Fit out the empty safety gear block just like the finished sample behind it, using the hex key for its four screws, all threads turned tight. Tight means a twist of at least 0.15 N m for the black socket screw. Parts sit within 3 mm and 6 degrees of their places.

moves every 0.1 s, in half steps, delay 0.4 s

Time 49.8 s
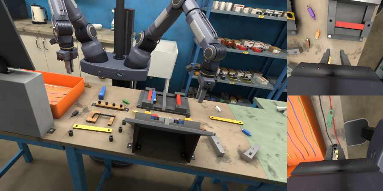C531 R409601466500600500525500597014e375488511 L580599418500600500513500599033e548500477

R628498480498492498500 L540526486
R628498480500494498500 L516528496
R628498480500494498500 L502522500
R626498480498492498500 L498512502
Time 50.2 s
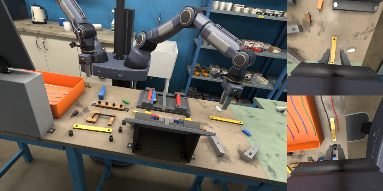C531 R441601460499600501519500598014e390493489 L607601409499600500517500598033e560521467

R628498480498492498500 L498504502
R628498480500494500500
R628498478500494500500
R626498478498492498500e600556480
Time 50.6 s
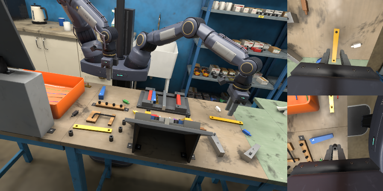C531 R465601456500600500515500599014e405498479 L611607408500600500517500598033e562525465

R628498480498492498500e604564488
R624500480498494498500
R614502482498494498500
R594508484498494498500
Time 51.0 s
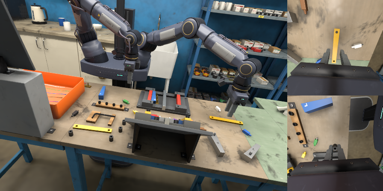C531 R494600451499600501510499600014e427507473 L611608408500600500517500598033e562525465

R558516490
R526522496
R506518498
R500512500500500500500
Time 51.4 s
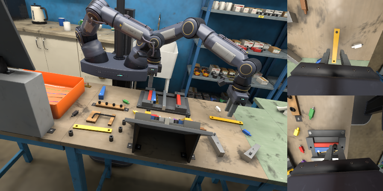C531 R521601446500600500504500600014e449521472 L611608408500600500517500598033e562525465

hold
hold
hold
R496498502
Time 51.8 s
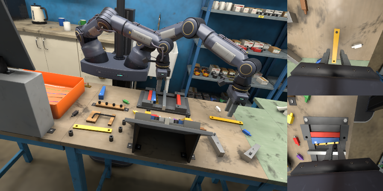C531 R529605445500600500503500600014e458529474 L610607408500600500517500598033e561525465

hold
hold
hold
hold
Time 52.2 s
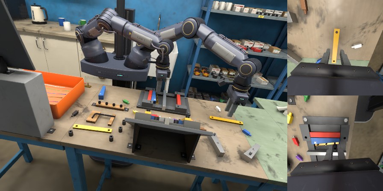C531 R529606445500600500503500600014e458529474 L611607408500600500517500598033e562525465

hold
L496496502
R496498504
L496496504
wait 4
